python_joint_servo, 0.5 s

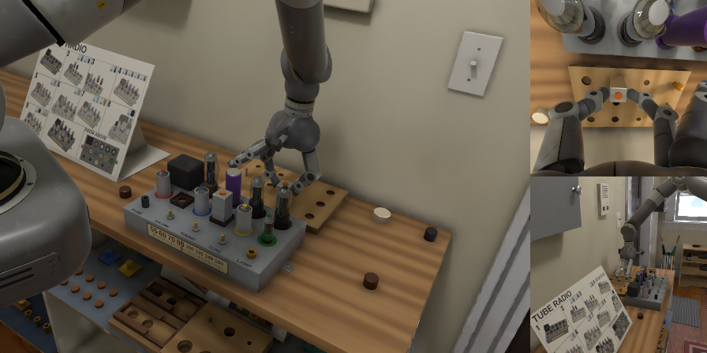R joints 5 57 23 88 -37 47 -95, 651 132 84, -2 5 -100, -35 94 6, 27, tips 0 -27 176, 30 125 157, 0 24 179, -30 125 157. Torso joints 885. Base. Camera 53 -463 610, 57 63 -52, 77 -63 7
arm.servo_j([0.084, 0.998, 0.399, 1.538, -0.653, 0.821, -1.652])
arm.gripper.move(0.027)
arm.move_thumb(0.000, -0.027, 0.176)
arm.move_index(0.030, 0.125, 0.157)
arm.move_middle(0.000, 0.024, 0.179)
arm.move_ring(-0.030, 0.125, 0.157)
torso.move(0.885)
base.move(0.000, 0.000, 0.000)

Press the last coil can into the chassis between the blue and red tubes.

arm.servo_j([0.085, 0.997, 0.399, 1.538, -0.653, 0.822, -1.653])
arm.gripper.move(0.009)
arm.move_thumb(0.000, -0.003, 0.166)
arm.move_index(0.030, 0.114, 0.165)
arm.move_middle(0.000, -0.012, 0.161)
arm.move_ring(-0.030, 0.114, 0.165)
